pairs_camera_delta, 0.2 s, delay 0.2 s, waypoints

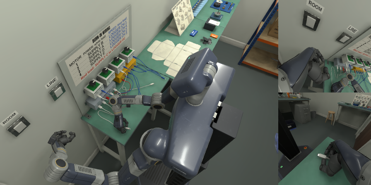R -91 265 1312, 44 61 66, -23 79 -57, 8, tips 18 30 106, 18 63 108, 6 43 74, -10 40 66, -21 39 59. L -345 195 893, 36 -35 86, 93 9 -35, 11, tips 17 -28 106, 17 -66 108, 7 -43 74, -10 -40 66, -21 -39 60. Base. Camera 1216, 2 -59 -81

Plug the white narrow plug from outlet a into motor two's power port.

R: position x=+1 y=+1 z=+2 rotation rx=+0.1 ry=+0.2 rz=+0.0 grip=-8 thumb thumb_x=+0 thumb_y=+5 thumb_z=+0 index index_x=+1 index_y=-6 index_z=+0 middle middle_x=+0 middle_y=+0 middle_z=+0 ring ring_x=+0 ring_y=+0 ring_z=+0 little little_x=-1 little_y=+0 little_z=-1 | L: position x=+0 y=+0 z=+0 grip=+1 thumb thumb_x=+0 thumb_y=+0 thumb_z=+0 index index_x=+0 index_y=+0 index_z=+0 middle middle_x=+0 middle_y=+0 middle_z=+0 ring ring_x=+0 ring_y=+0 ring_z=+0 little little_x=+0 little_y=+0 little_z=+0 | base forward=+0 left=-1 turn_left=+0.0
